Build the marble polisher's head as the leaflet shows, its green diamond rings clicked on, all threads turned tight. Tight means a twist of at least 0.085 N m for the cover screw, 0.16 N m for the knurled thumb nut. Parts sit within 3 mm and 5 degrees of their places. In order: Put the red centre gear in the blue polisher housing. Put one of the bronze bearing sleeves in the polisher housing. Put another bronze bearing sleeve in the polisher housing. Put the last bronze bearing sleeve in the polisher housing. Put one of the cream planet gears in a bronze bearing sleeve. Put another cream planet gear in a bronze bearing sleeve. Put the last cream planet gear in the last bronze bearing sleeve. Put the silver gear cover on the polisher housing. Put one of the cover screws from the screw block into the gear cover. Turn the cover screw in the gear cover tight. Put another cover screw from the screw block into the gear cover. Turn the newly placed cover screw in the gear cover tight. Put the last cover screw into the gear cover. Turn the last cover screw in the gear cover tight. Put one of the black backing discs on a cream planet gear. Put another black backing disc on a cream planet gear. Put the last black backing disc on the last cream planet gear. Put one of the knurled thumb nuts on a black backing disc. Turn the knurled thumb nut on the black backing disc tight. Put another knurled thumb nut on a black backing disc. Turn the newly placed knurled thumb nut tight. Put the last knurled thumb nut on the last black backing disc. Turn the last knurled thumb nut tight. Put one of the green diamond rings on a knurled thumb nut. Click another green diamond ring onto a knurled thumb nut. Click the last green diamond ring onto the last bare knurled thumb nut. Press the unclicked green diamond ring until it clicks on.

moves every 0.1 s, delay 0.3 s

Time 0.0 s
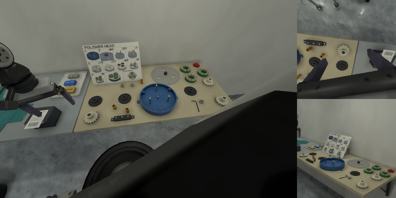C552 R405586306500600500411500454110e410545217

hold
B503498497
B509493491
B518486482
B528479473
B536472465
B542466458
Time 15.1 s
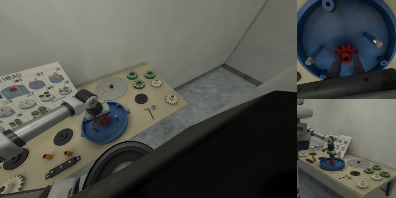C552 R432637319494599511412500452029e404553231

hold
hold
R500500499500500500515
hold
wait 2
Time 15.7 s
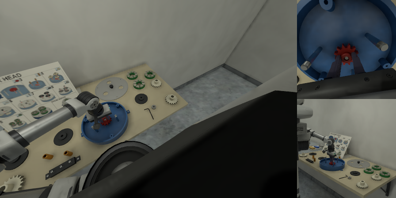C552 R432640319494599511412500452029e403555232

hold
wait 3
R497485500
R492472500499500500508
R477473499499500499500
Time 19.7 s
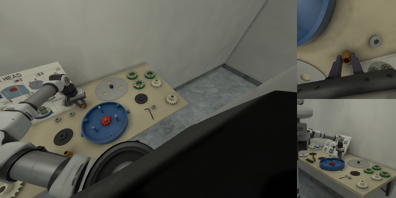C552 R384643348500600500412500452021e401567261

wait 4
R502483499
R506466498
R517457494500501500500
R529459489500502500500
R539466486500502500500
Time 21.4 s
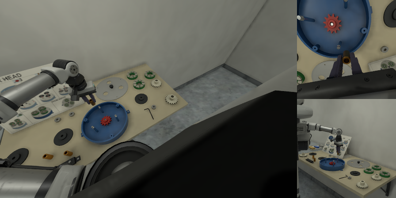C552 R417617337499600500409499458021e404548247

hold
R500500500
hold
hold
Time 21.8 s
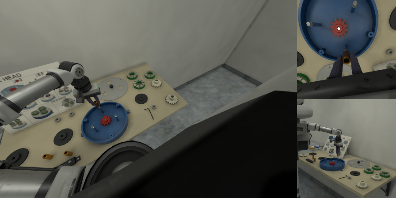C552 R422618335500600500409500458021e404548246

R501502500
R501504501
R501507501
R501511500
R501520500
R500529500
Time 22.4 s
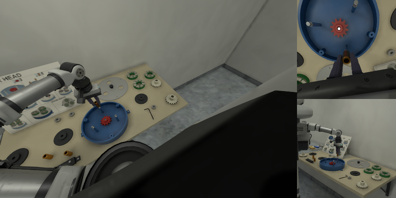C552 R422620335500600500409500458021e404548247

R500534500
R501532500
R501523500
R501514499
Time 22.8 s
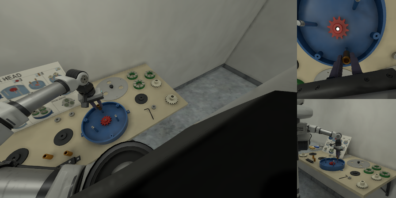C552 R422629335500600500409500458021e403552248

R500506499
R501502499
hold
hold
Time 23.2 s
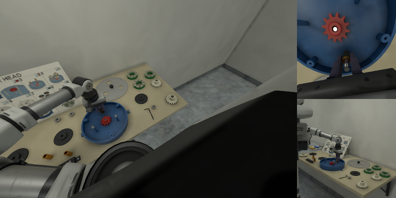C552 R422638335500600500409500458021e401557249

R501500500500500500515
hold
hold
hold
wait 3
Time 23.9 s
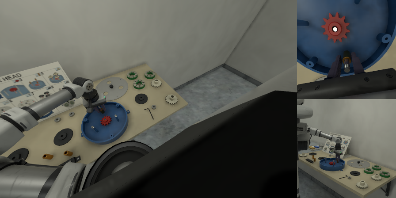C552 R422639335500600500409500458034e401558249

hold
R499483499
R498467498
R493457492500499500500
R487457485500497500516
R479465474500494500500
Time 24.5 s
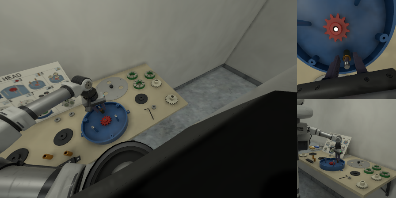C552 R422634335500600500409500458036e402556249

R473476466499492500500
R469487462499491500500
R468495460500491500500
R467500459500491500500
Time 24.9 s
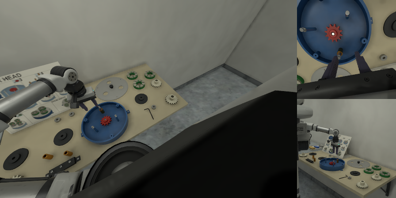C552 R416618327500600501412500453051e404548239

R467502459500491500500
R467503459500491500500e513500466
R468503459500490500500
R468502459499490500500
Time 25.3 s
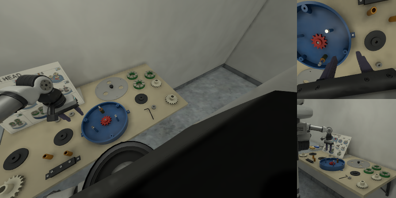C552 R402616310500600500419500442052e408547221

R467503459499491500500
R467505460500491500500
R468509461500491500500
R470517462500491501500
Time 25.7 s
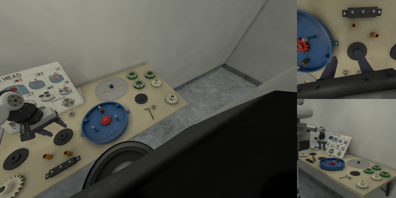C552 R388617292500600500428500431052e413547207

R473524466499492501500
R481527477499495500500
R490526487500498500500
R496521495500499500500
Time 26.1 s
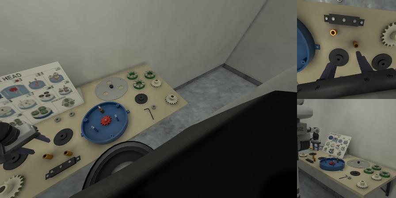C552 R374622276500600501438500422052e418551197

R499513498
R500506500
R500502500
hold
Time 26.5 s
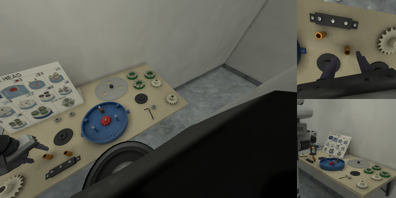C552 R370632271500600500441500420052e418557195

hold
R499510500
R498520499
R498522499
R499518500
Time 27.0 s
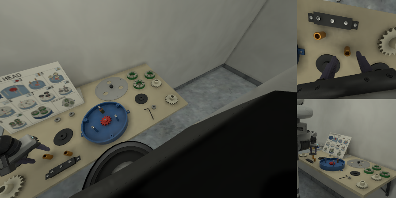C552 R370633270500600500441500419052e418558195

R500513500
R501508500
R500504500
hold
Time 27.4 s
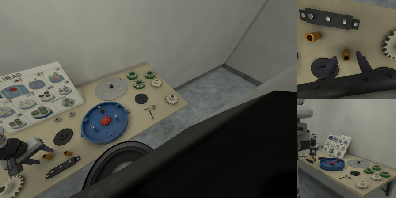C552 R369641270500600500441500420052e417562195

hold
R500500500500500500460
R500500500500500500460
R500500500500500500460
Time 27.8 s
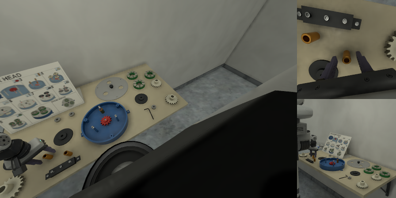C552 R369643270500600500441500419052e416563196

R500500500500500500460
R500500500500500500468
hold
hold
hold
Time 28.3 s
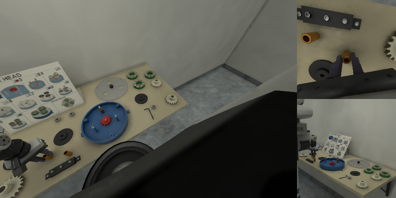C552 R369643270500600500441500419021e416563196

R502484501500499500500
R506467503500498500500
R517461510500496500500
R529464518500493500500
R537471523500490500500
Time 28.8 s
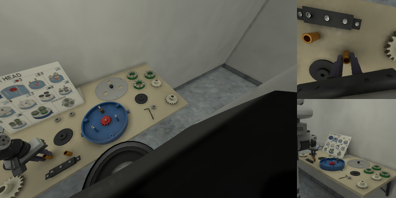C552 R370641270500600500441500419020e417562195

R541478525500489500500
R543484527500488499500
R545486528500488499500
R545488528500488500500e493497511
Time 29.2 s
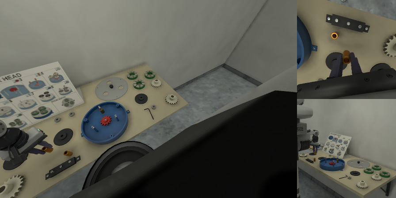C552 R381626277499600500449499414020e419552196

R545488528501488500500e491501514
R544490527501488499500
R544492527500489499500e488497523
R538495524500490499500e485509522
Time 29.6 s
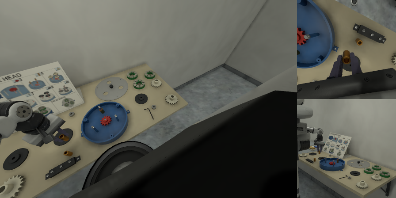C552 R400620288499600499465499406020e417547201

R529499519500492500500
R518504511500495500500
R510506505500497500500
R504504502
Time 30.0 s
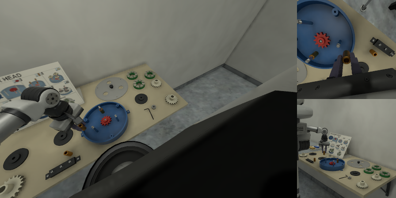C552 R418617299500600500481500402020e412547209

hold
hold
hold
R499502500
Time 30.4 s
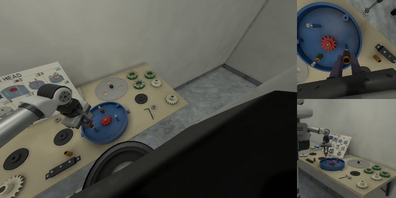C552 R423618303500600500486499401020e410548214

R500504500
R500507500
R500511500
R500520500
R501529500
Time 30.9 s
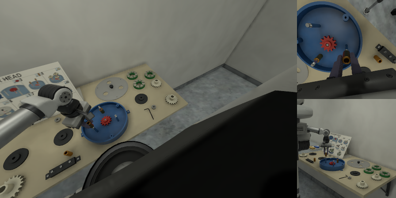C552 R423619303500600499486499401020e410548214

R501533500
R501531500
R501524500
R501515500
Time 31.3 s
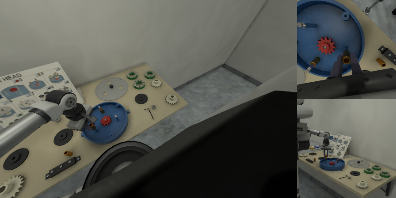C552 R423628303500600499486499401020e408552215

hold
R501501500
hold
hold
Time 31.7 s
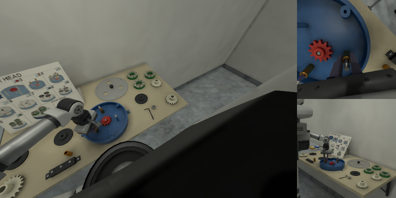C552 R423638303499600499486499401020e407557217

R501500500500500499516
hold
hold
hold
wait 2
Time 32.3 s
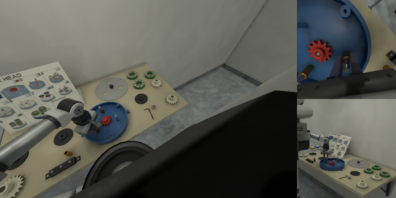C552 R423639303500600500486499401020e407557216

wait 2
R495484500
R488471499500500500516
R471475497
R456489492
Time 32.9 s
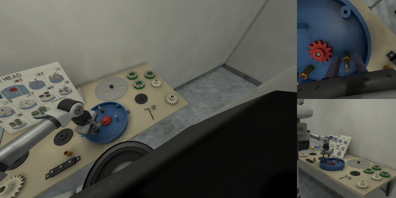C552 R423639303500600499486500401036e407557216

R454496479
R461498465
R469498455
R475500452500500501500
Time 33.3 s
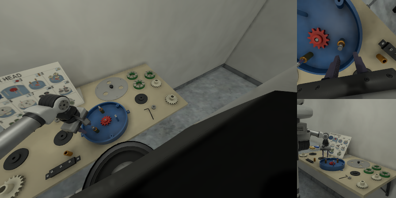C552 R412630301500600500486500401042e409554212

R482504457
R487507466
R492509480
R496509491
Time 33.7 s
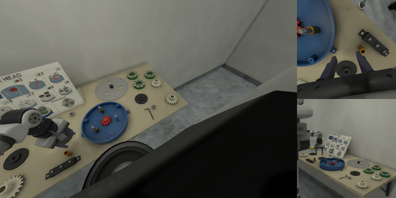C552 R398629284500600500486500401052e417554197

R499506497
hold
hold
hold
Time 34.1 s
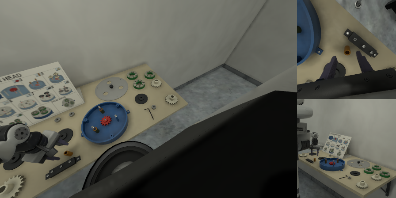C552 R394633274500600500486500401052e422556189

R500511500
R500521500
R500522500
R500518500
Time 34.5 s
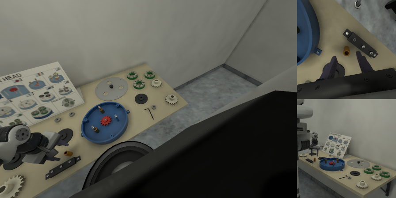C552 R394633274500600500486500401052e422556189

R500513500
R500508500
R500504500
hold
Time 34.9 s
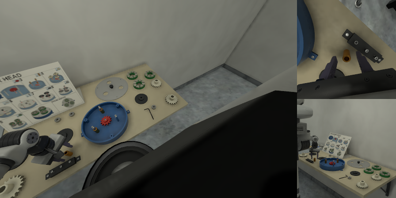C552 R394642274500600500486500401052e421561190

hold
R500500500500500500460
R500500500500500500460
R500500500500500500460
hold
R500500500500500500460
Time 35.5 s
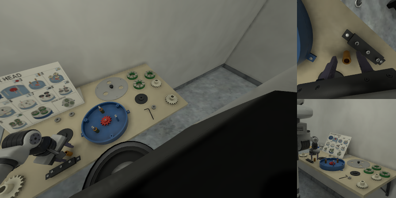C552 R394644274500600500486500401052e421562190

R500500500500500500472
hold
hold
hold
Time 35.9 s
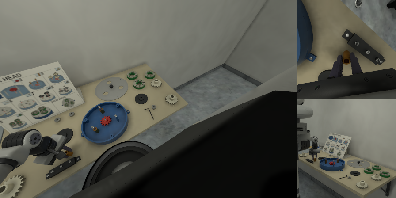C552 R394644274500600500486500401021e421562190

hold
R501482501
R503464503
R511455509
R520455516
R529462524
R536472530
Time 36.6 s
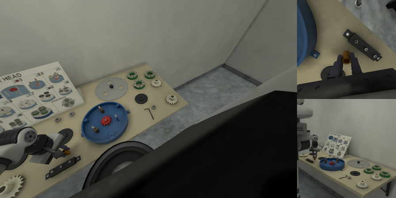C552 R394636274500600500486500401020e422558190

R541481533
R542487535
R542490535e482494533
R543490535e478507536
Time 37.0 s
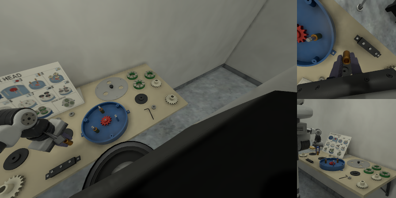C552 R406620284499600499486499401020e420548195

R543491536e478507541
R543492536e483495548
R543494535e486492551
R542498534e484507554
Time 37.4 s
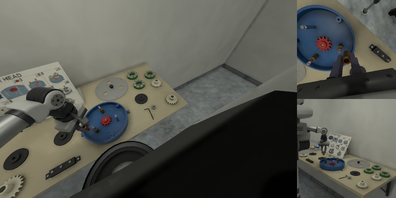C552 R424615298499600499486499401020e413546209

R536506530e486514550
R527513523
R515514512
R506511504
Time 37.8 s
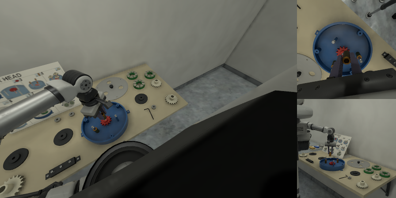C552 R443613313499600499486499401020e406546231

R501506501
hold
hold
hold
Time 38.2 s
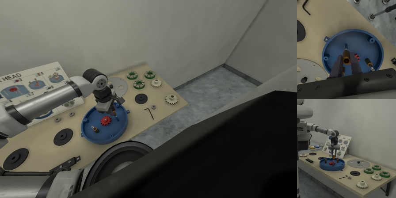C552 R450618319499600499486499401020e404549243

R501501500
R502504500
R502508500
R501511499
R500520499
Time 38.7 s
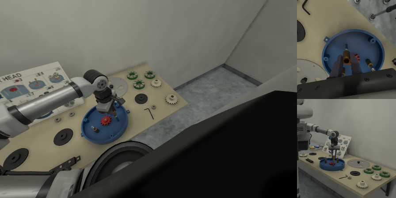C552 R451619320500600500486500401020e403549243

R500529500
R500533500
R500531500
R501523500
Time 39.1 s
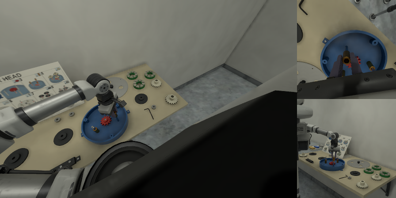C552 R451624320500600500486499401020e403551244

R501514500
R500506500
hold
hold
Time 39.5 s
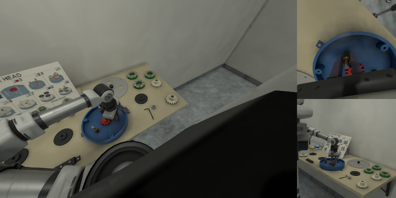C552 R451637320499600500486499401020e401557247

R500500500500500500516
hold
hold
hold
hold
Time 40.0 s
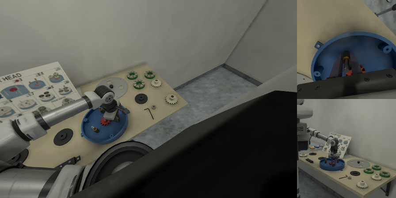C552 R451639320499600500486500401020e401558247

hold
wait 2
R502483500
R508467500500500500530
R525468501
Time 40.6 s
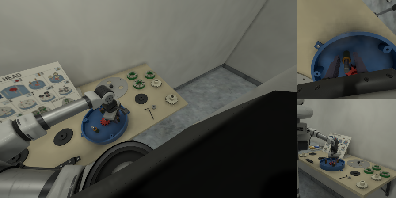C552 R451639320499600500486500401036e401558247

R542479504
R552491507
R555498509
R554501513
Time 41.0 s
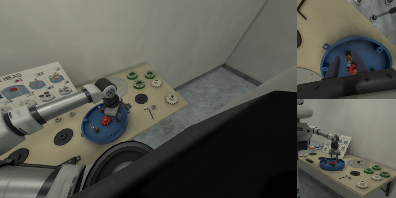C552 R458628320499600500486500401036e402553249

R553501517
R551501522
R550501526
R549501529
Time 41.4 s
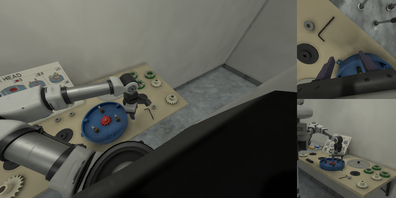C552 R481627325499600500486500401066e407550272

R547501530
R546501531
R545501533
R545502534
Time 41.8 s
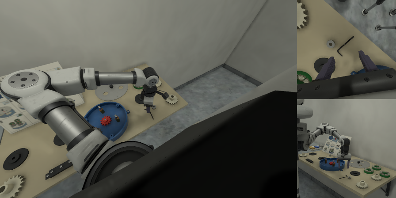C552 R503627336499600499486499401066e420549297

R545502534
R545503533
R544504533
R538506529
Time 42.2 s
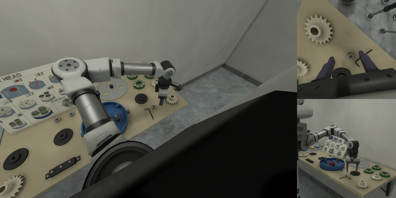C552 R523627349499600499486499401066e437552316

R529509523
R517510514
R508508507
R503504503
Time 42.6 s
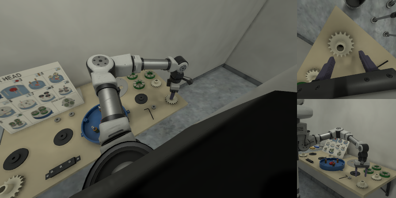C552 R540630362499600499486499401066e456556328

R501502501
hold
hold
R498510499
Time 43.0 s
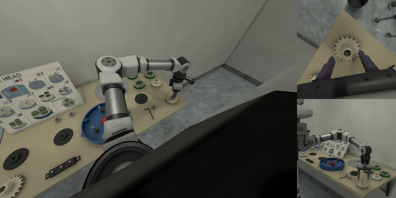C552 R544632365500600500486500401066e461558330

R498520498
R499522498
R500518499
R500513500
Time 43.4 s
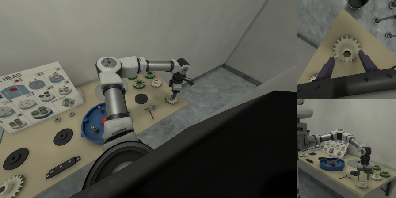C552 R543635365500600500486500401066e461559331

R500508501
R500504500
hold
hold
